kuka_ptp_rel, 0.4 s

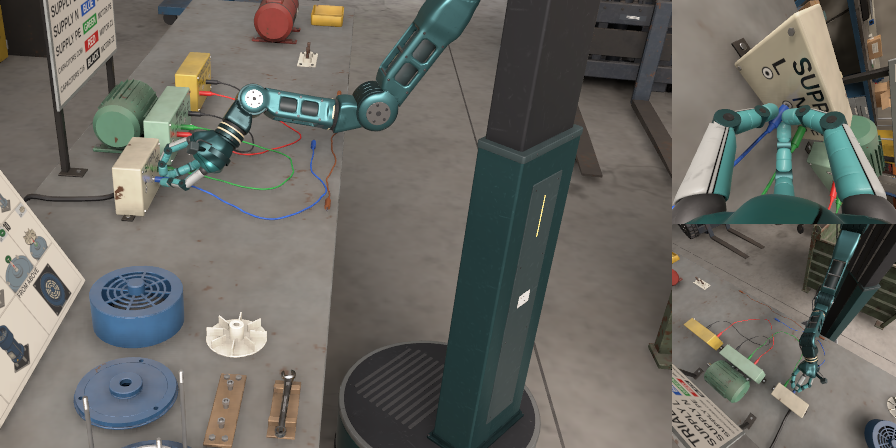R joints -53 25 75 30 -64 49, 438 514 62, 63 56 -54, 78 -47 43, 9, tips 0 -17 152, 5 3 147, -14 8 152. Torso joints 713. Base. Camera -839 1387 815, 58 -65 -49, -72 -69 5

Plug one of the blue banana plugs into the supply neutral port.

PTP_REL {A1 -0.74, A2 -5.35, A3 0.43, A4 2.72, A5 12.70, A6 -8.54}
GRIP(10.4)
SET_thumb({thumb_x 0.0, thumb_y -1.0, thumb_z -1.0})
